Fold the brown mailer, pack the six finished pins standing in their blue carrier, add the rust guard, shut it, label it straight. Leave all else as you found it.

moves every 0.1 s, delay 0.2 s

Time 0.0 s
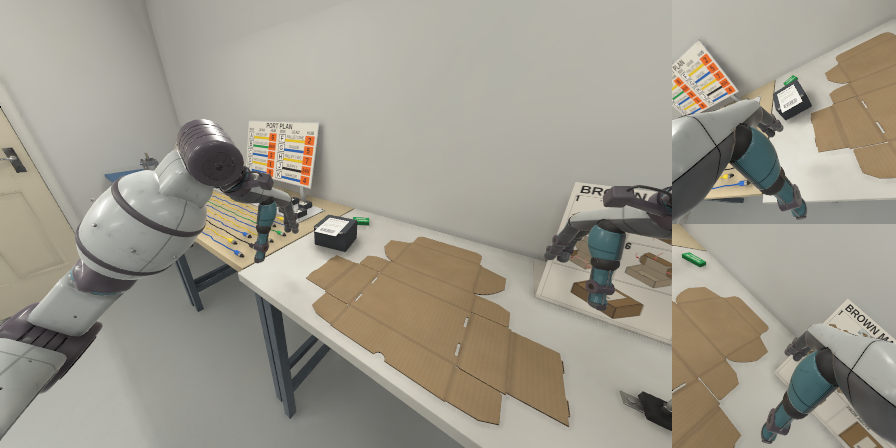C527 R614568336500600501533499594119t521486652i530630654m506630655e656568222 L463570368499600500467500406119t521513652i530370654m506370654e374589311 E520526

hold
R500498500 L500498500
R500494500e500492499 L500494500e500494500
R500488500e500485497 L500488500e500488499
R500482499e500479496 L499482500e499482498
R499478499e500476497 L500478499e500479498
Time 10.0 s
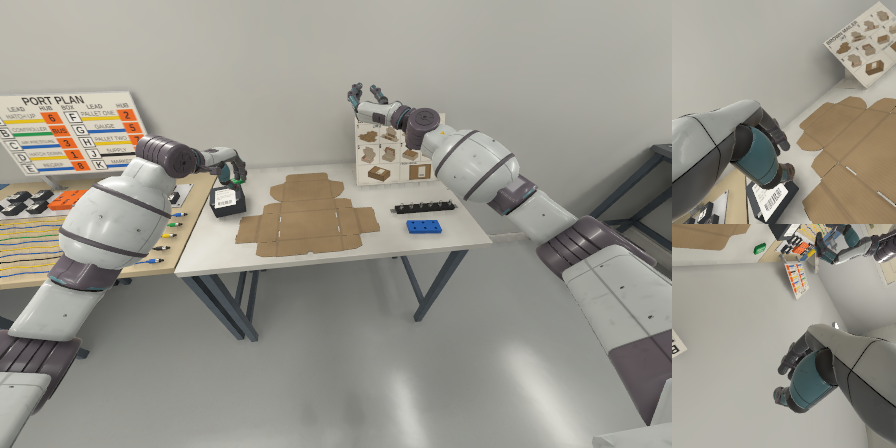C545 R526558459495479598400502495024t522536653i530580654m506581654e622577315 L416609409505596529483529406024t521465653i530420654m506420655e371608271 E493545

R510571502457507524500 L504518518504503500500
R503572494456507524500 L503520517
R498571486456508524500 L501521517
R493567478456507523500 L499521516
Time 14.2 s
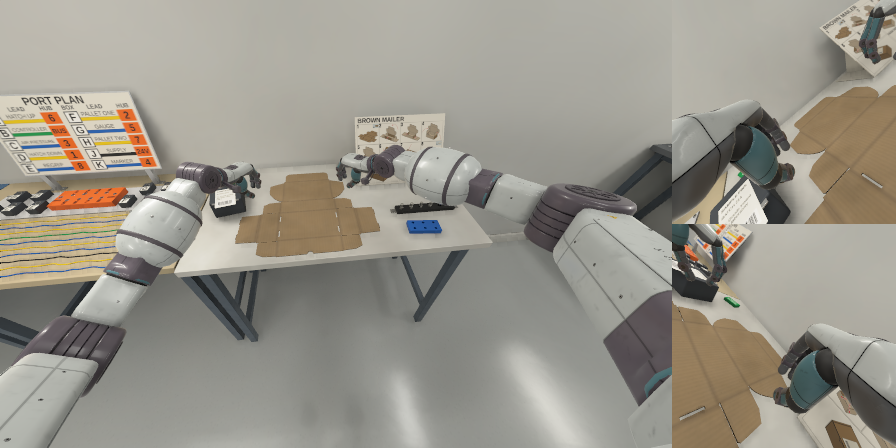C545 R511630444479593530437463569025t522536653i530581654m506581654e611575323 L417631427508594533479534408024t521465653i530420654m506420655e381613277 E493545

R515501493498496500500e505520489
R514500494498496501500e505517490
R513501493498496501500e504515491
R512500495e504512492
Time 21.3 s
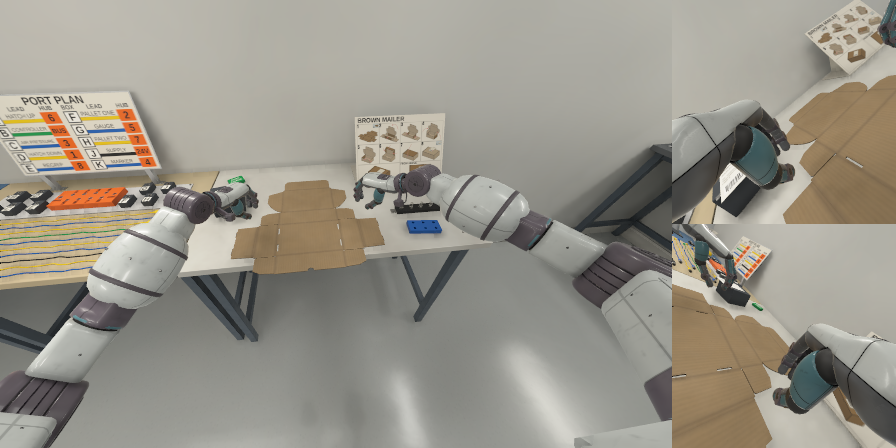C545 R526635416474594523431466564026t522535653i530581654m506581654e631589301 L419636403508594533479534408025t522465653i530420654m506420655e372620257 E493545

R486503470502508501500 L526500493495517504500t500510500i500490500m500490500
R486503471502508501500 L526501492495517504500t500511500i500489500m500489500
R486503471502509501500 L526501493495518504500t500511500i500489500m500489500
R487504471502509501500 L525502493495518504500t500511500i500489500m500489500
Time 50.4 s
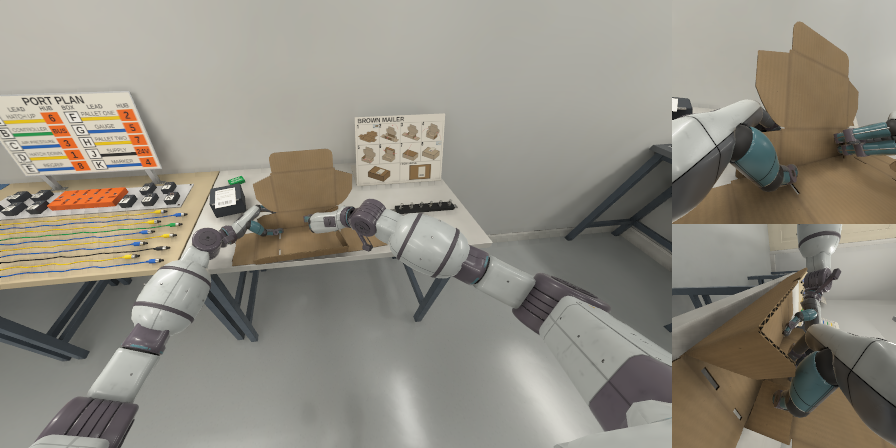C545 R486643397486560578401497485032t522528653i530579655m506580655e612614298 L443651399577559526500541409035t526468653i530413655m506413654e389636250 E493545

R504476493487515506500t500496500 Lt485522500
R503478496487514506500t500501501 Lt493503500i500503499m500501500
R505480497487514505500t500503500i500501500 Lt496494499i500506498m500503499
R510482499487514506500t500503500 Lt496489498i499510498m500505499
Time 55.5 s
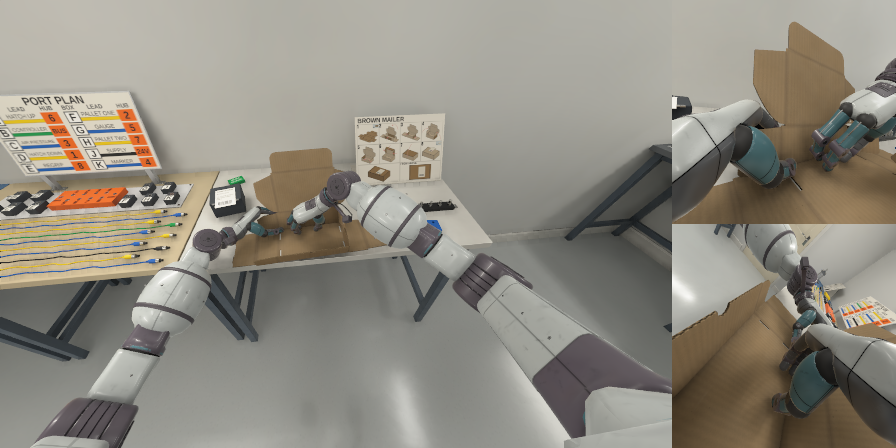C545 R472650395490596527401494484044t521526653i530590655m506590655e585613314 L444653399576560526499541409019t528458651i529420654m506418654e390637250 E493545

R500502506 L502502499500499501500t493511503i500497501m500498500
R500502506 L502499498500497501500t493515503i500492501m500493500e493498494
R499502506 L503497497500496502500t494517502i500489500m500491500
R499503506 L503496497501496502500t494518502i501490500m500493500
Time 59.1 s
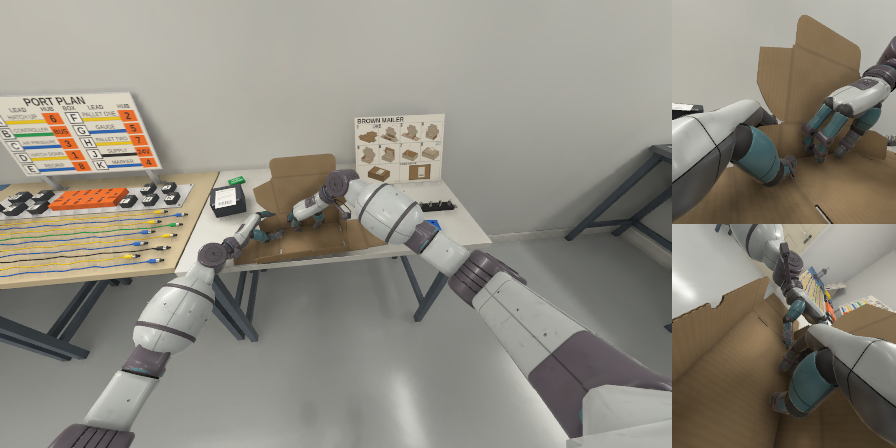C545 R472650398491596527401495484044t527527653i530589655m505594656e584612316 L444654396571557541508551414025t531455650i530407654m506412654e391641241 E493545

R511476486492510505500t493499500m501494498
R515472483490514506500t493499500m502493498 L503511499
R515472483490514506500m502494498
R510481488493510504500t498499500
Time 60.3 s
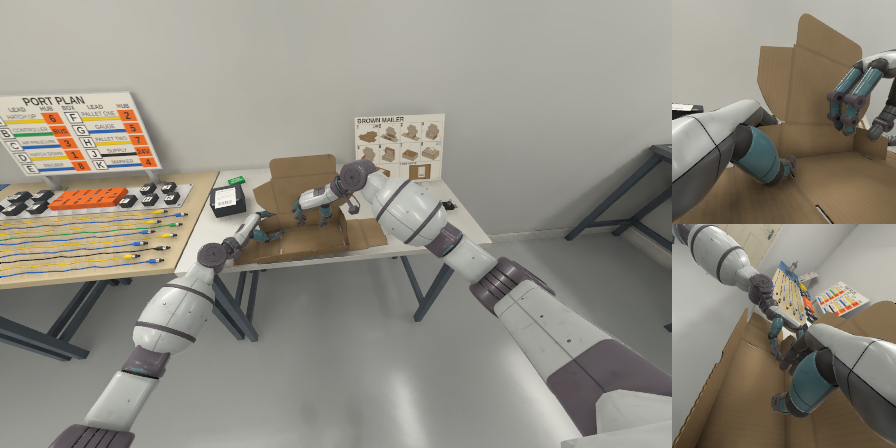C545 R479635388486598515401485507043t522526653i530590655m506590654e594612311 L444654396571557541508551414025t531455650i530408654m506412654e391641241 E493545

R541478497494516508500t500501500i500499500m500498500
R547487503498513509500t500505499i500496499m500498500
R553495509501510510500t500496501i500501501
R558501512502509510500
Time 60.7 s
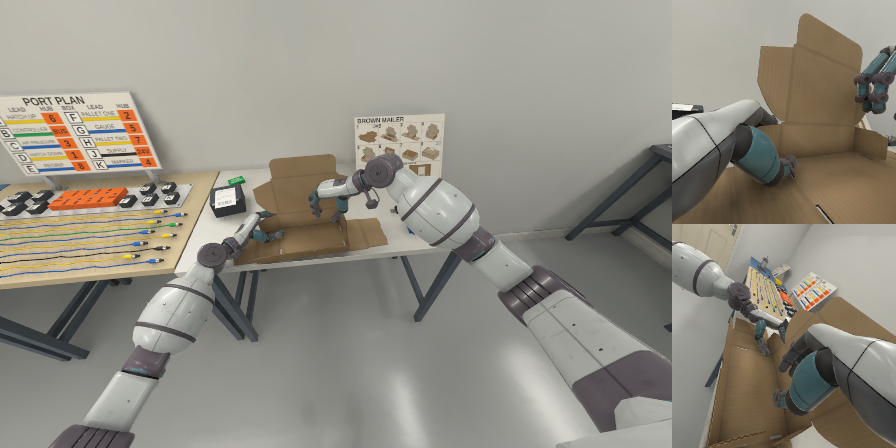C545 R494624386479597511407477530034t522532653i530586654m506587654e607611305 L444653396571557541508551414025t531455650i530408654m506412654e391641241 E493545

R559502513502508511500
R558505514503508511500t500499500
R556511514503508510500
R553521513504505511500
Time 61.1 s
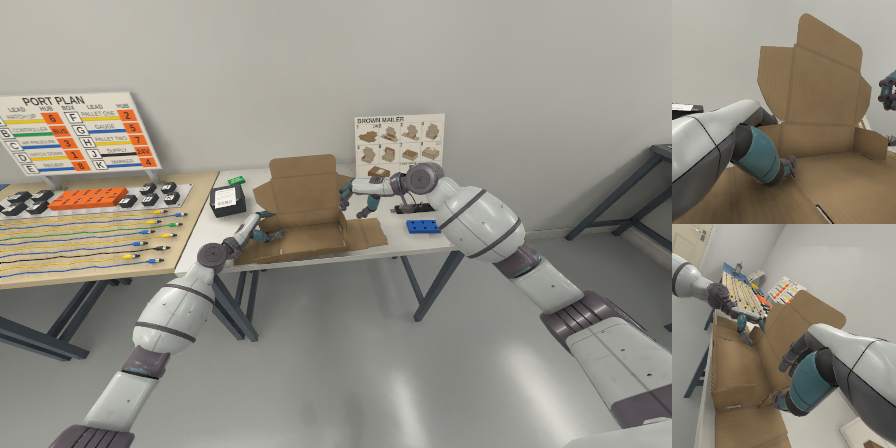C545 R519623392465592519418461541037t522529653i530586655m506587654e626612287 L444653396571557541508551414025t531455650i530408654m506412654e391641241 E493545

R550531513505501511500
R546540513506498511500
R540542512506498510500
R524542508504499507500
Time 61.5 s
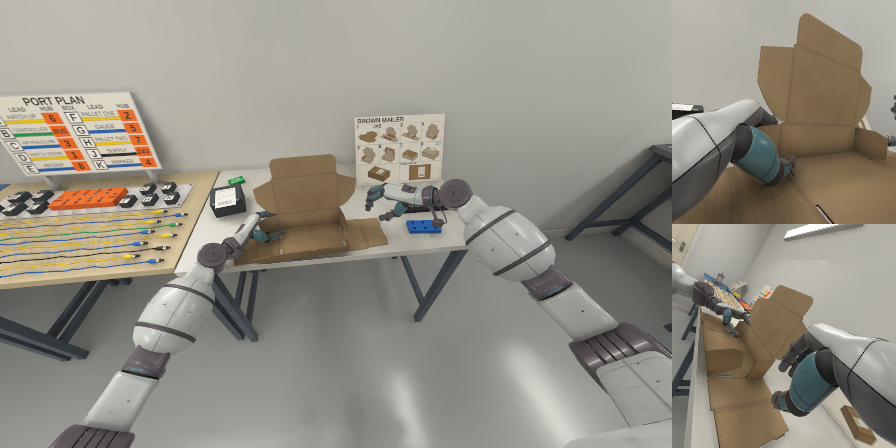C545 R539633397452584526426446540037t522529653i530586655m506587654e631618274 L444653396571557541508551414025t531455650i530408654m506412654e391641241 E493545

R509539504
R499530502
R497519501
R499509501
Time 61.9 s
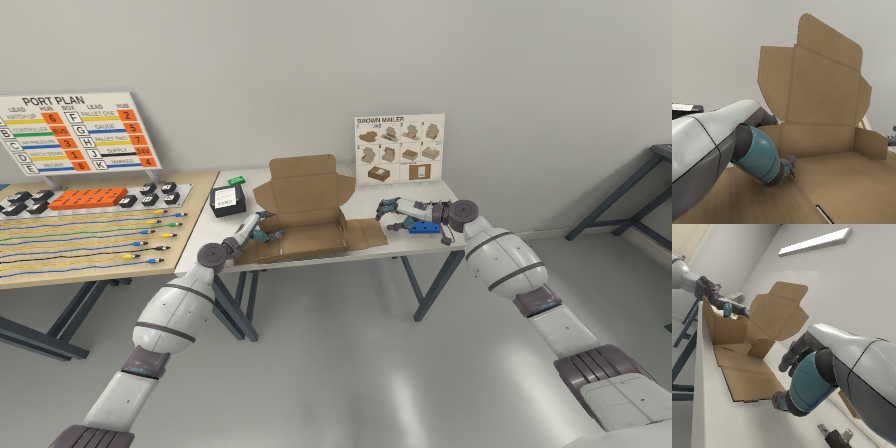C545 R545646399446579528430439537037t522529653i530586655m506587654e626625270 L444653396571557541508551414025t531455650i530408654m506412654e391641241 E493545

hold
R499505501t500496501
hold
R498504501t499494501
R495502501t499493501
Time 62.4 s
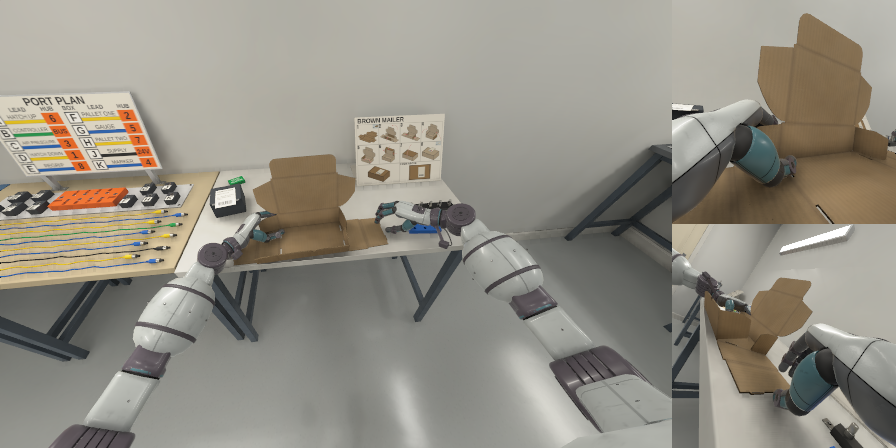C545 R545648399447580528429440537033t522533652i530586655m506587654e624627270 L444654396571557541508551414025t531455650i530408654m506412654e391641241 E493545

R491501500t500493501
R488501500t500493501
R488502499t501494501
R491503500
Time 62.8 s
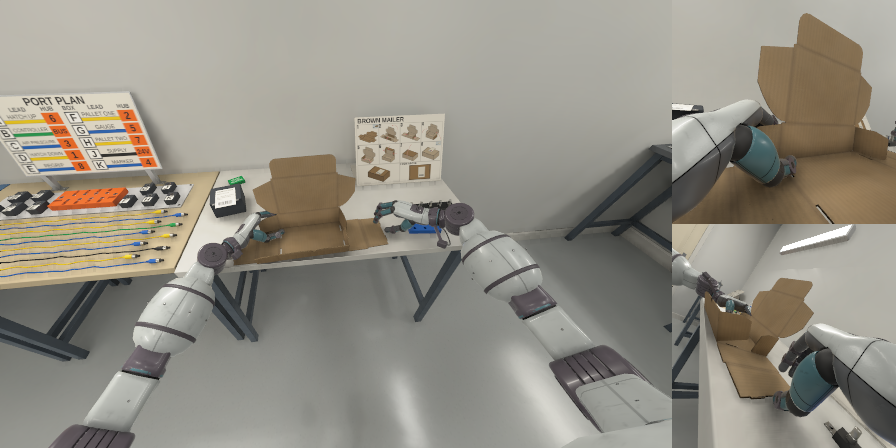C545 R543648398447580528429440537037t520530653i530586655m506587654e624627270 L444654396571557541508551414024t531455650i530408654m506412654e391641241 E493545

hold
Rt502496501
Rt502497501
Rt503497501
R496504500
R494504500t503498501
hold
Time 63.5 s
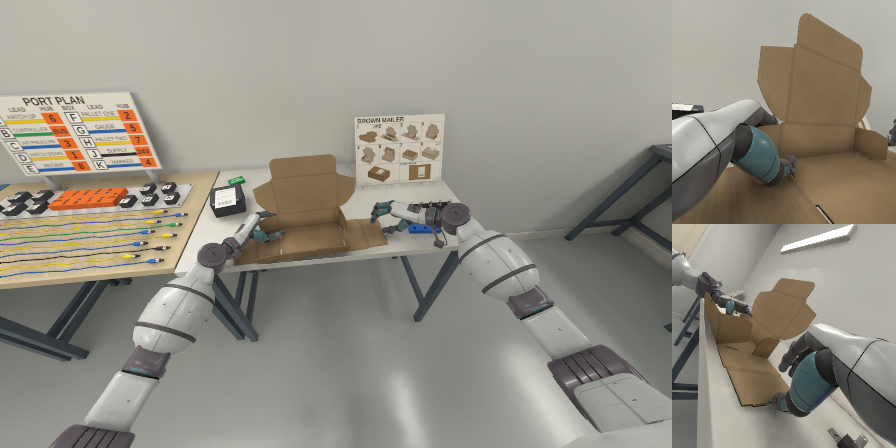C545 R541647398447580528429440537038t520528653i530586655m506587654e624627270 L444654396571557541508551414025t531455650i530408654m506412654e391641241 E493545

hold
Rt505500500
Rt505501500
Rt506502500
R498505501
R499505501t506502500
R498502500500500499500t506502500
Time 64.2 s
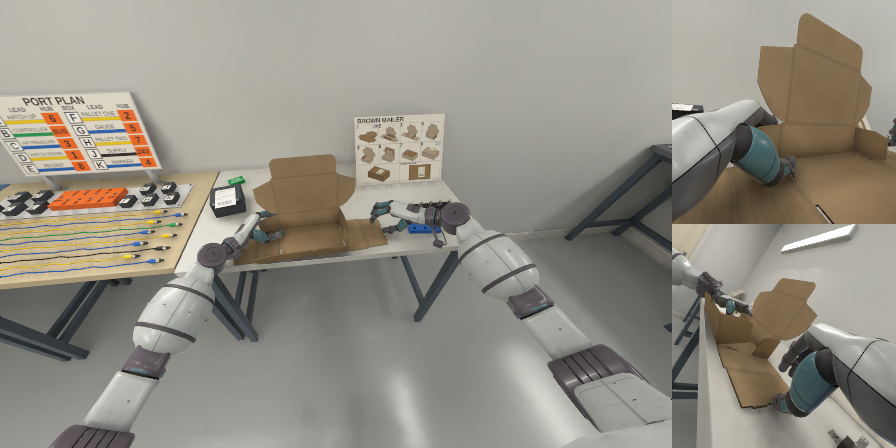C545 R540647398447580529429440537040t519527654i530586655m506587654e623627270 L444653396571557541508551414024t531455650i530408654m506412654e391641241 E493545

R495499500501500495500t506502500
R492494500502500490500
R490490499502500486500
R487488498502500483500t504505500e517475514
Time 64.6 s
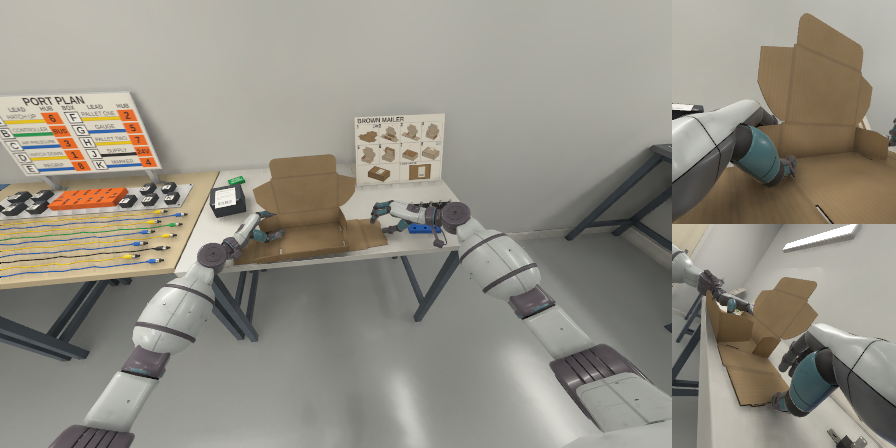C545 R541647398450582529427442536039t522527654i530586655m506587654e625626271 L444653396571557541508551414025t531455650i530408654m506412654e391641241 E493545

R485488498503500482500t503506499e514475517
R484489498503499481500t503507499
R483491497503499481500t503508499
R482491498503500481500t503509499
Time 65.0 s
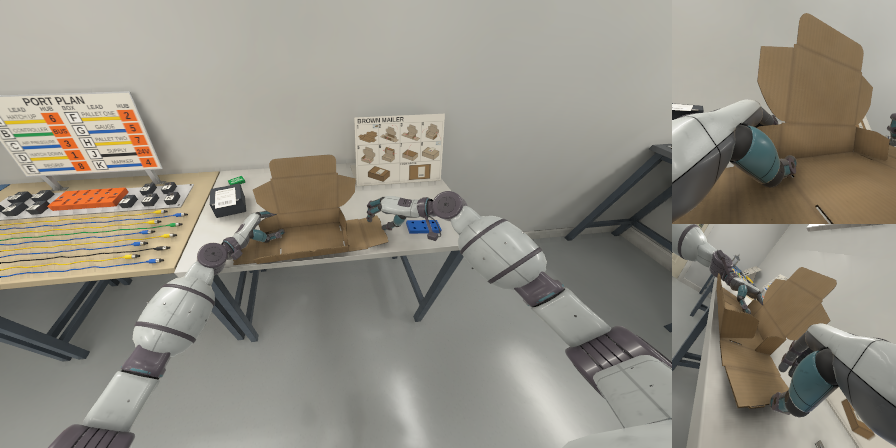C545 R537642398473590533414462534042t522525654i530586655m506587654e631615278 L444654396571557541508551414025t531455650i530408654m506412654e391641241 E493545

R480492497503500482500t503510498
R478492497503500484500t503511498
R476492497502500486500t504512498
R475490497501500492500t504512498
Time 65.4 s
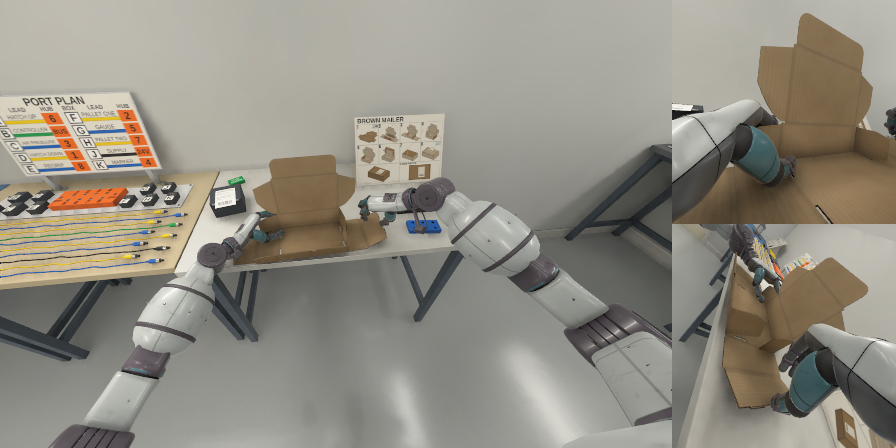C545 R532638396498593538407485532041t521525654i530586655m506587654e629611286 L444654396571557541508551414025t531455650i530408654m506412654e391641241 E493545

R475490497500500497500
R483495499
R492500501500500500500t502508499
Rt501505500
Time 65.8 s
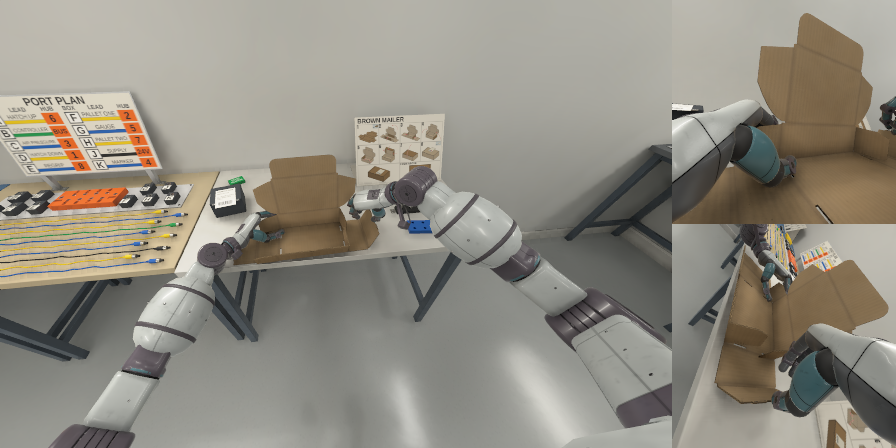C545 R524633395508592539406494532034t523532653i530586655m506587654e623611292 L444654396571557541508551414025t531455650i530408654m506412654e391641241 E493545

R499502501t500503500
R499501501500501501500t499501500i500501499m500501500
R504499501500506506500t499496500i500505499m500504500
R510496500500511511500t499490500i500508500m500507500
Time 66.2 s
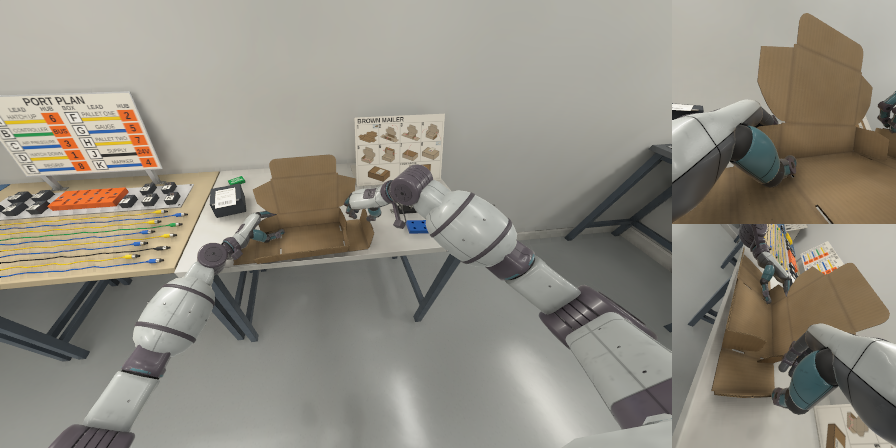C545 R523633395508592539406494532032t524534653i530586655m506587654e623611292 L444654396571557541508551414025t531455650i530408654m506412654e391641241 E493545

R514495499500514514500t499489500
R514494499501515515500t500491500
R514495500501515515500t501494500
R514495500501515514500
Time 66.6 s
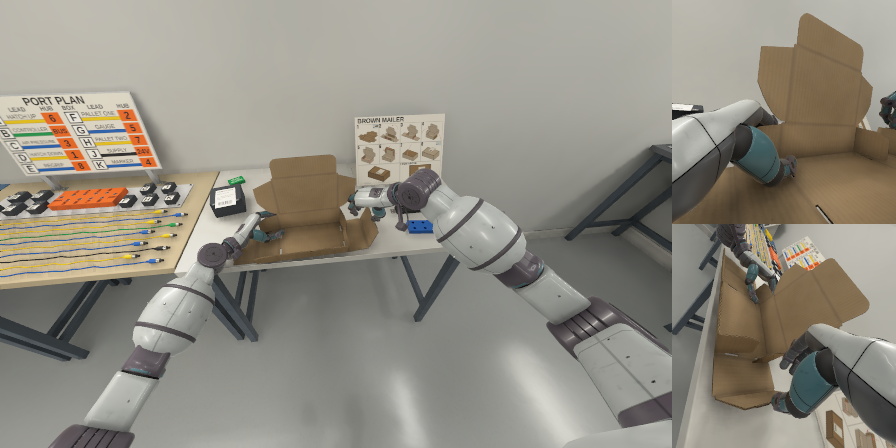C545 R527631394500592539414480547050t521523653i530594655m506593654e627615284 L444654396571557541508551414025t531455650i530408654m506412654e391641241 E493545

R514496499500515514500t500500501
R514497499500514514500t499500500i500502500m500502500
R515500499498513514500t500498500i500504500m500504500
R516503500495512514500t500498500
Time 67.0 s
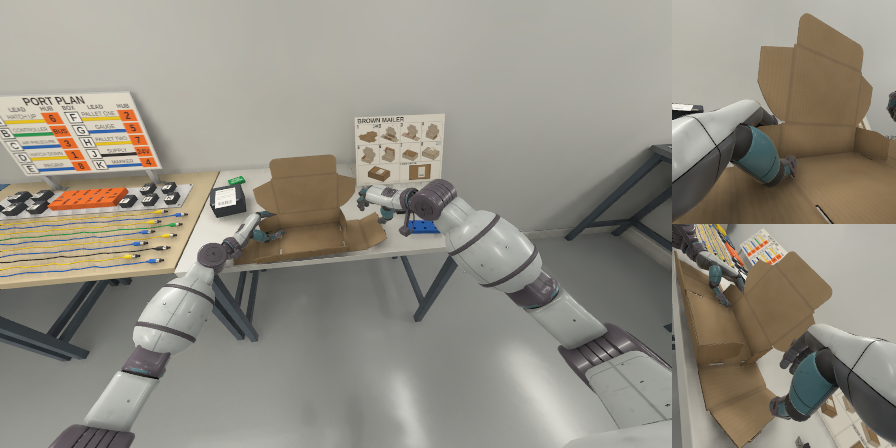C545 R532629393489591540431464563054t522520653i530594655m506594654e628621273 L444654396571557541508551414025t531455650i530408654m506412654e391641241 E493545

R517507500492511514500
R518510500490510514500
R519512499490510514500
R519512499490510514500
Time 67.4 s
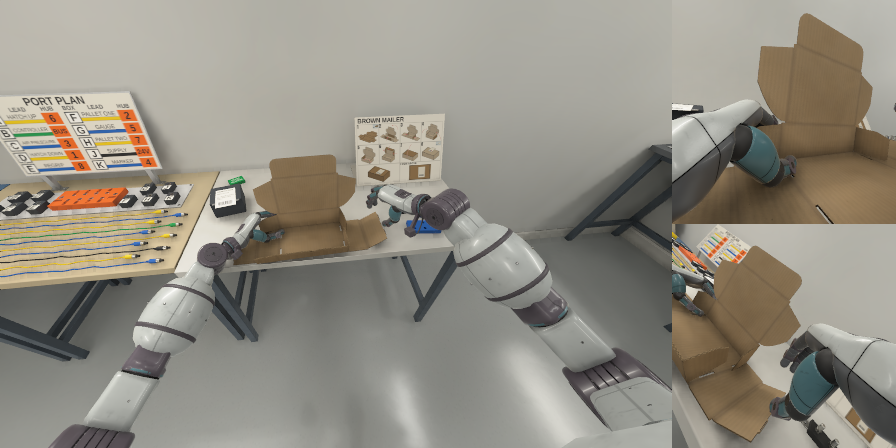C545 R538630393477591535451458576059t521518653i530598655m506598654e628625265 L444654396571557541508551414025t531455650i530408654m506412654e391641241 E493545

R517513500490510515500
R516514501490510514500t500499500i500501500m500502500
R513517501491511514500t500496500i500504500m500505500
R511518502491512513500
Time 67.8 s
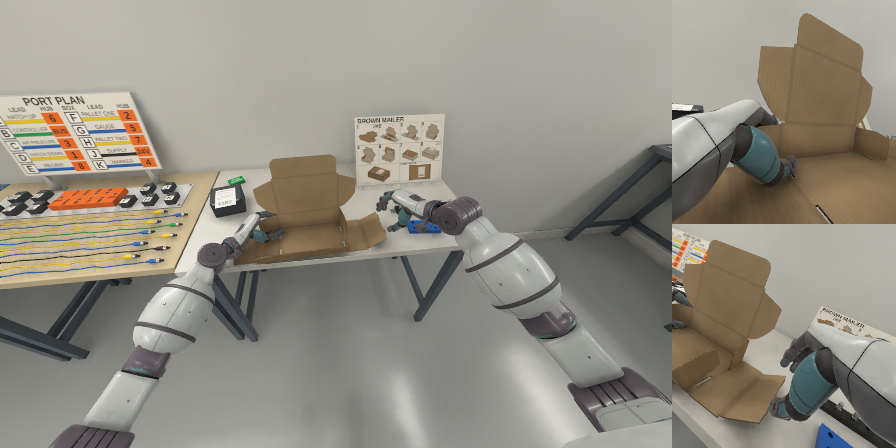C545 R545634392462589526471462588060t521518653i530598655m506598654e627629259 L444654396571557541508551414025t531455650i530408654m506412654e391641241 E493545

R508521502491513513500
R506521502492513512500
R504522502492513512500
R501520502492513512500
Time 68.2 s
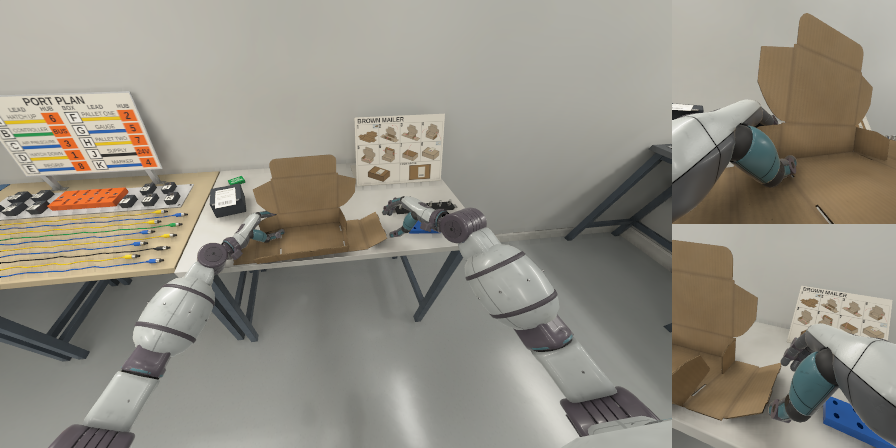C545 R549641392449583523493470595067t521514653i530602655m506602654e621636252 L444654396571557541508551414025t531455650i530408654m506412654e391641241 E493545

R487517499494513512500
R471513495496511511500
R461508493499507507500
R460502494502504502500
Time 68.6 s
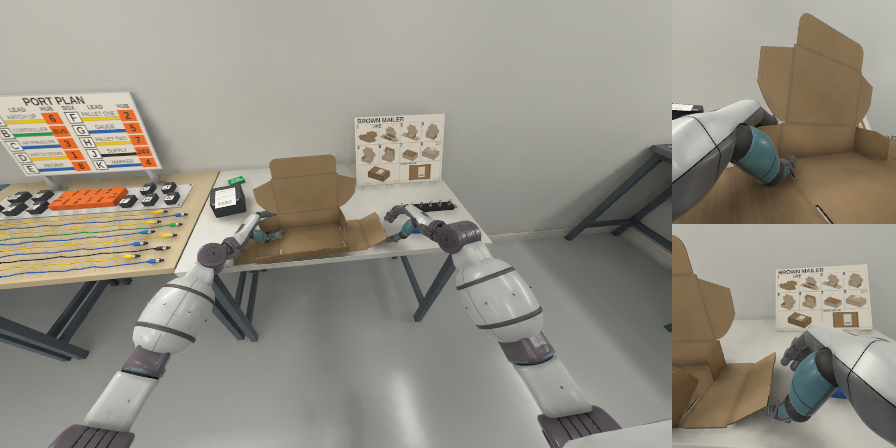C545 R548647392440577524513480597068t521514653i530602655m506603654e612643248 L444654396571557541508551414025t531455650i530408654m506412654e391641241 E493545

R462498494503502499500t500499500
R465494494505500497500t501499500
R472488495508499492500
R479483495511498487500t504499500
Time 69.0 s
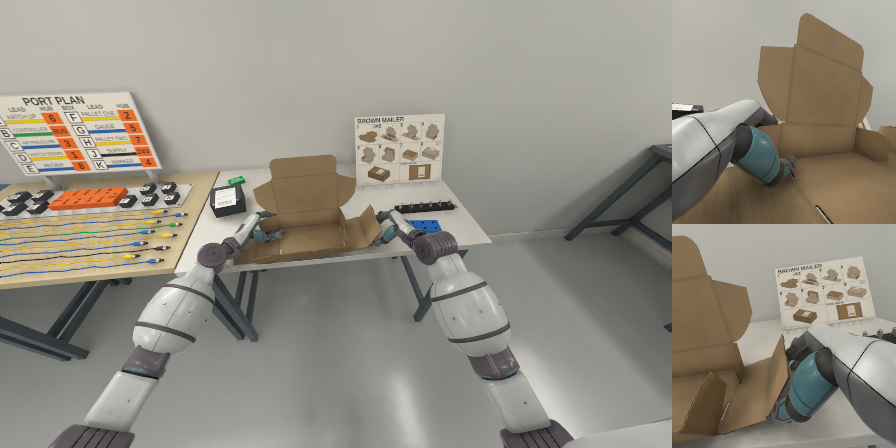C545 R531648388438573529521479596067t518515653i530602655m506603654e594652244 L444654396571557541508551414025t531455650i530408654m506412654e391641241 E493545

R483480496513497485500t504499500
R483482496514496485500t505499500
R482484495514495486500
R481486494514495486500
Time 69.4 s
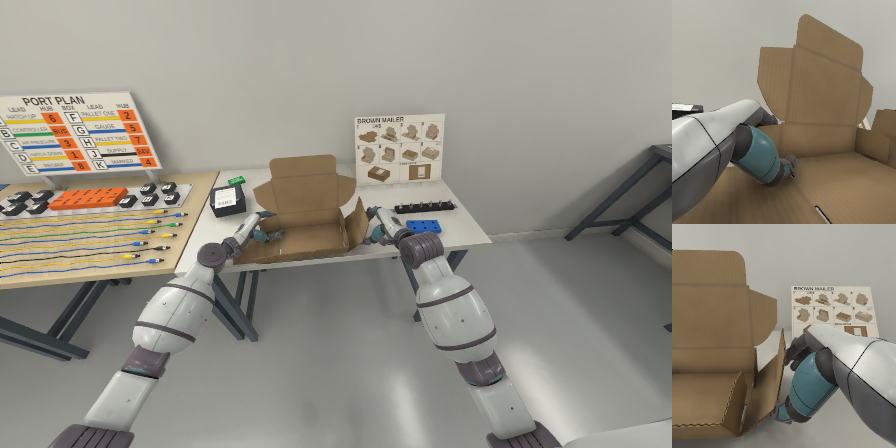C545 R523641387450577540512461591068t520514653i530602655m506603654e591653244 L444654396571557541508551414025t531455650i530408654m506412654e391641241 E493545

R481488494514493488500
R482490495514491490500
R485493495513489492500
R487495495512487493500
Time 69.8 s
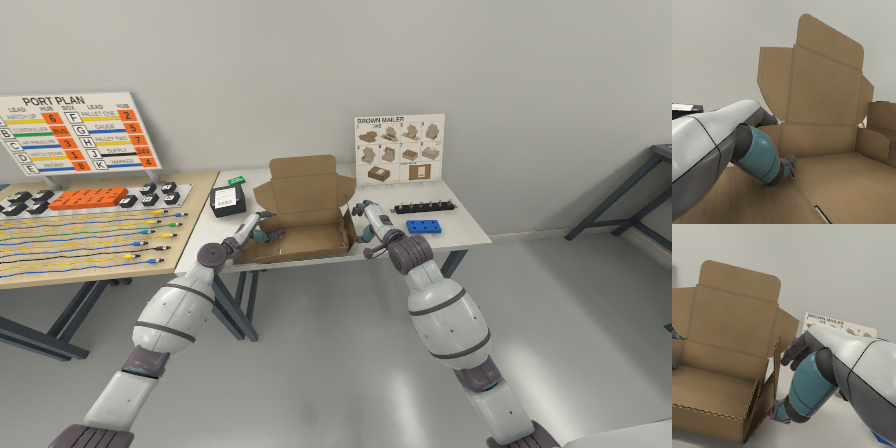C545 R516635384460576551495442582068t522513653i530602655m506603654e595652243 L444654396571557541508551414025t531455650i530408654m506412654e391641241 E493545

R491497496510484495500
R494499497508482496500
R497500497506481496500
R497501497506481496500t501501501
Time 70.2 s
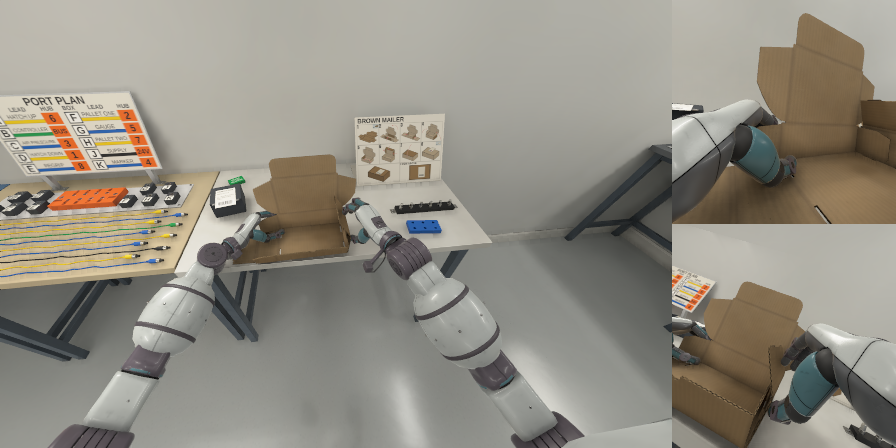C545 R511632382457571556474431568069t522513653i530602655m506603654e612642249 L444654396571557541508551414025t531455650i530408654m506412654e391641241 E493545

R497501498506481497500t500501501
R497501498505481497500t498501500i500501500
R499500499504484497500
R500500500503487497500
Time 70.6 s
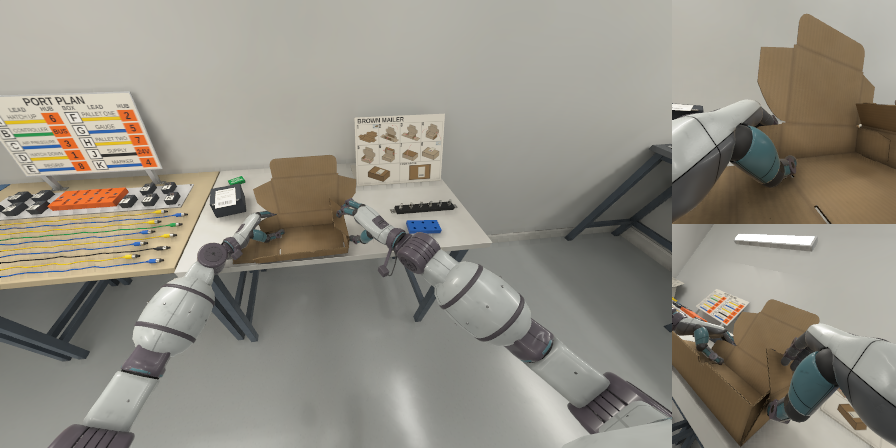C545 R509631380448568551454427551069t523513654i530602655m506603654e635620265 L444654396571557541508551414025t531455650i530408654m506412654e391641241 E493545

R498501499503489498500
R500501500502491498500
R500502501500494499500i500499500
hold
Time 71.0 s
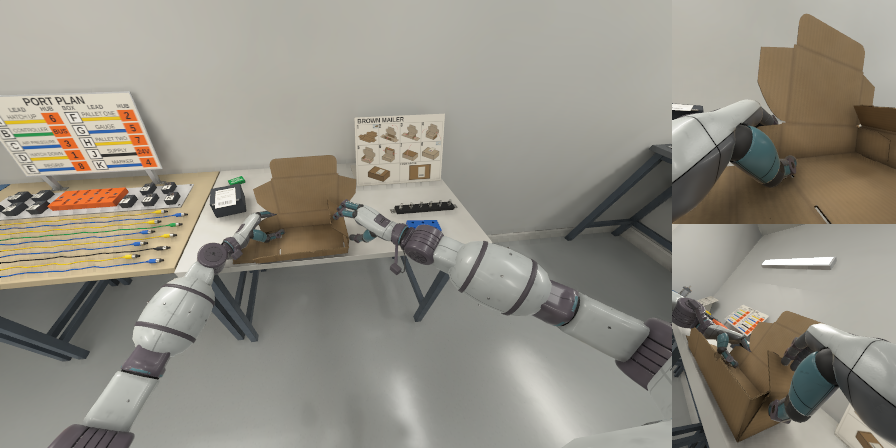C545 R508631379442568546444426538069t522514653i530603655m506603654e644599277 L444654396571557541508551414025t531455650i530408654m506412654e391641241 E493545

hold
R500501501
R500501497500500500500
R502501485500501500500
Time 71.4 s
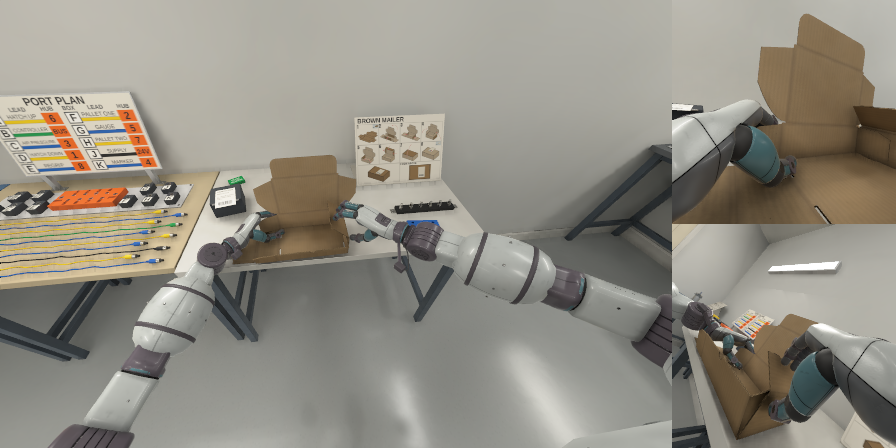C545 R508631379441568544442427536069t522514653i530603655m506603654e645595280 L444654396571557541508551414025t531455650i530408654m506412654e391641241 E493545

R503502473i500499499
R504501467500502500500
R502501471500503500500
R498502482500506500500
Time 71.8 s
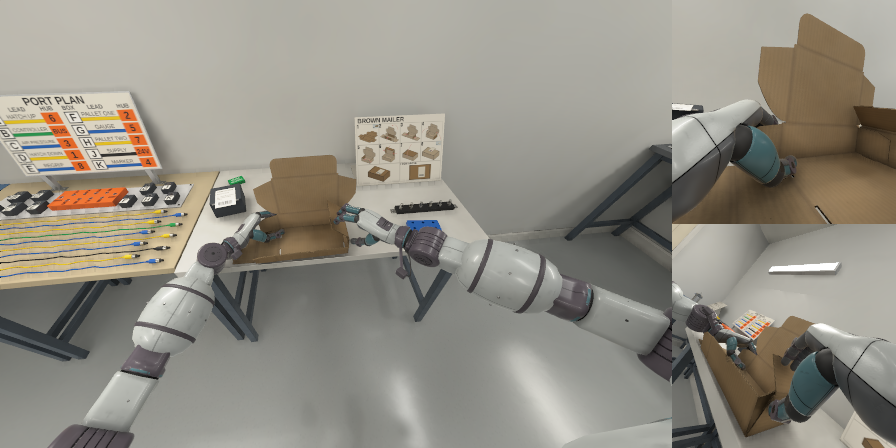C545 R509631373442568544442427536068t522514653i530602654m506603654e647599273 L444654396571557541508551414025t531455650i530408654m506412654e391641241 E493545

R496501493499510501500i501500501e476551460
R495502497499512501500e469554460
R494501498499514501500i500500501e459558457
R492502498499518502500e446562454
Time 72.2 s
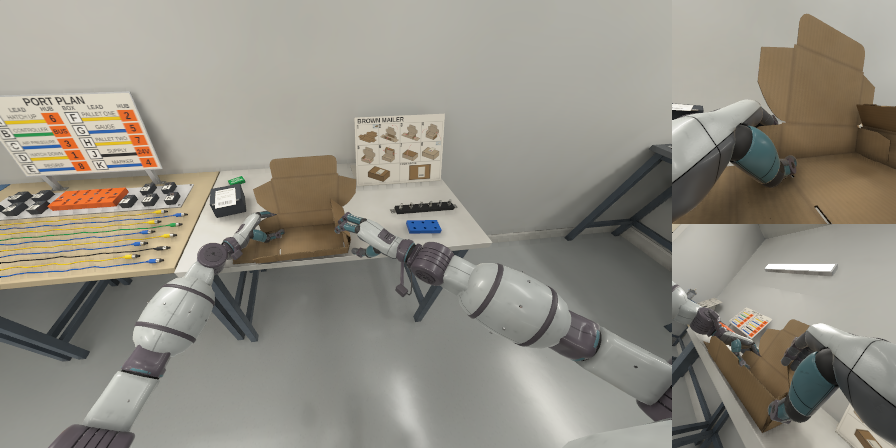C545 R509631364445568548446427541068t522514653i530602654m506603654e643614258 L444654396571557541508551414025t531455650i530408654m506412654e391641241 E493545

R491501499499521502500m500499501e437561454
R490501501500522501500e432554460
R490500505500521501500i500501500e427548466
R490500508500519501500e423542470
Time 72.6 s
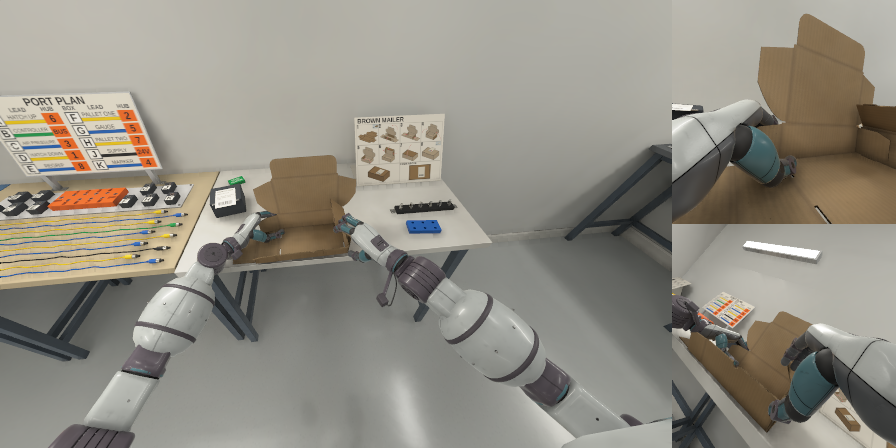C545 R507631363457568560461426555068t522514653i530601655m506603655e617642237 L444654396571557541508551414025t531455650i530408654m506412654e391641241 E493545

R491501512500514501500i500503500e439528484
R493501516i500504499e466513501
R495501519m500499499
R497502519
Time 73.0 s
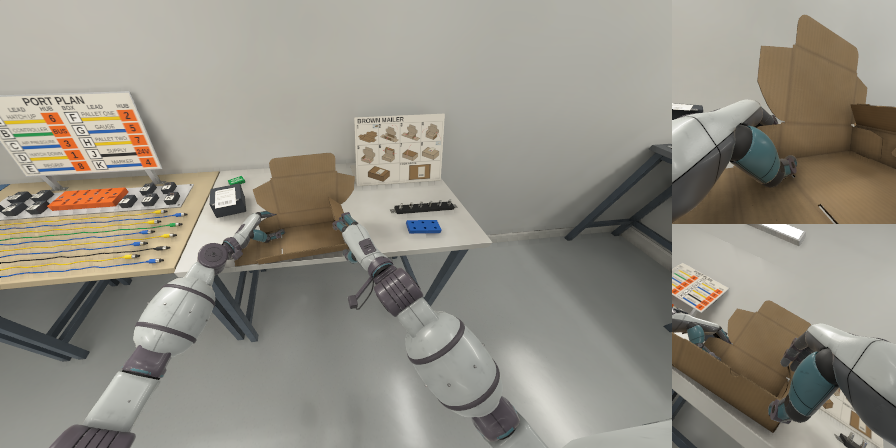C545 R505631366471567568476426562067t522514653i530600655m506603655e596653230 L445654396571557541509551415025t532456650i530408654m506412654e392641241 E493545

R497500514i500504500
Ri499503500m501500500
R498501503
Ri500499501
